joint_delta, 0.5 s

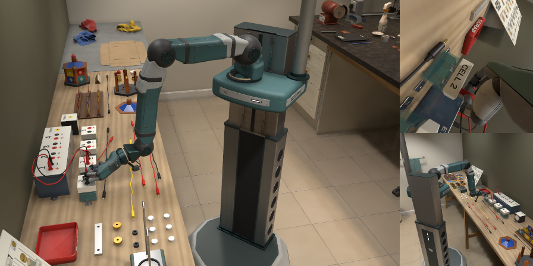R joints 29 78 94 -69 -79, 607 -342 86, 36 -88 -30, 93 38 1, 0, tips 13 37 105, 18 57 108, 7 45 63. Torso joints 829. Base. Camera 1354 645 947, -72 -47 -50, -55 83 1

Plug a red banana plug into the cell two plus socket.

R494477529502496508t501492502i499507500m500499503
